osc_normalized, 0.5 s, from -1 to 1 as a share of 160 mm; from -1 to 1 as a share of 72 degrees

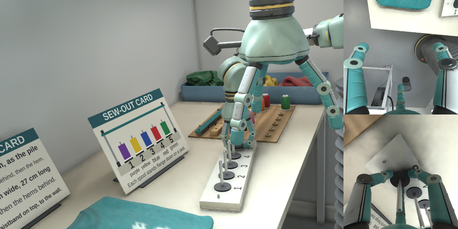R 451 -273 39, 0 0 -100, 4 100 0, 39, tips 0 -27 146, 23 13 146, -26 14 146. L 554 319 321, 0 0 -100, 0 -100 0, 142, tips 0 82 147, 71 -41 147, -71 -41 147. Camera 753 822 506, -9 -95 -29, -99 12 -11

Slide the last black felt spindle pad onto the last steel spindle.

[-0.004, -0.013, 0.354, 0.000, 0.000, 0.000, 0.31, 0.000, -0.061, 0.011, 0.050, 0.027, 0.009, -0.060, 0.034, 0.010, 0.000, 0.000, 0.000, 0.000, 0.000, 0.000, -1.00, 0.000, 0.000, 0.000, 0.000, 0.000, 0.000, 0.000, 0.000, 0.000]
